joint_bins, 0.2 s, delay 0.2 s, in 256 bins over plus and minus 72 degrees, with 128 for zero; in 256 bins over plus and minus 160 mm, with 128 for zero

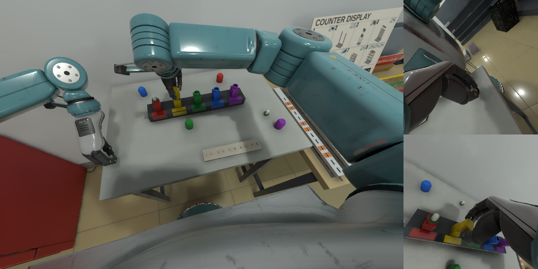R joints 98 11 -82 98 49 -107 99, 554 -18 98, -1 0 -100, 93 -36 -1, 29, tips 15 23 124, 24 67 125, 7 67 126. L joints 96 43 -91 100 122 -105 -114, 394 215 39, -10 0 -99, 99 11 -10, 4, tips 15 -38 124, 23 -57 124, 6 -56 125. Torso joints 188. Base. Camera 186 -17 422, 48 -12 -87, -25 -97 0

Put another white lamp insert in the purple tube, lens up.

127 147 129 146 129 145 105 121 128 128 128 128 128 128 128 128 128 131 120 128 122 132 142 149 0 129 127 128 128 128 128 128 128 128 128 128 128 128
